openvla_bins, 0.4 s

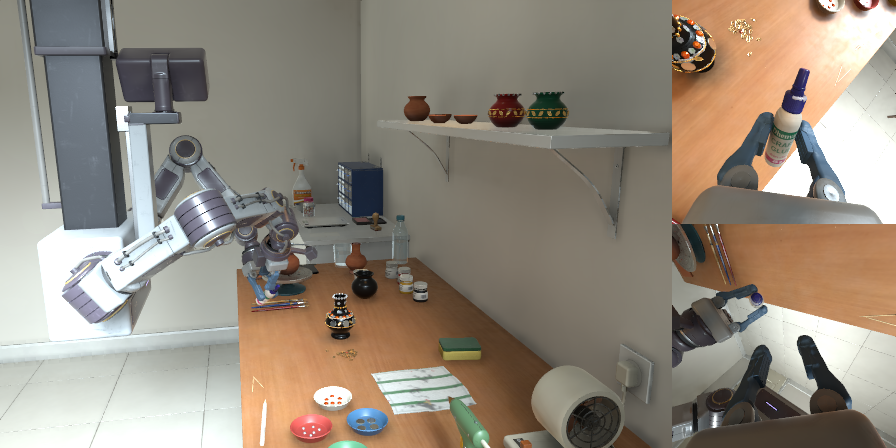R -162 127 1305, -26 71 66, 37 70 -61, 30. L -179 182 1433, 36 89 -29, -76 10 -65, 23. Base. Camera 611, -1 -98 -21

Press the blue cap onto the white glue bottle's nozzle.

122 159 61 79 157 114 105 145 152 114 152 85 153 49 128 128 128
